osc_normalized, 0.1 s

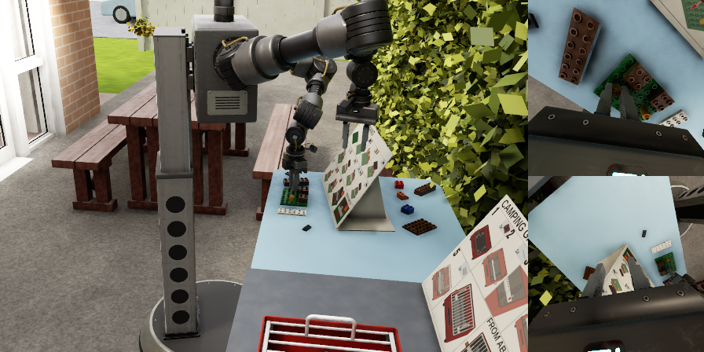R 395 -300 318, 0 0 -100, -86 51 0, 41. L 310 59 28, 0 1 -100, 24 -97 -1, 15. Base. Camera -80 -1591 804, 15 90 -40, 99 -15 3

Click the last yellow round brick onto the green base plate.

[0.000, 0.000, 0.000, 0.000, 0.000, 0.000, 0.26, 0.000, 0.000, 0.025, 0.000, 0.000, 0.000, 0.99, 0.000, 0.000, 0.000]
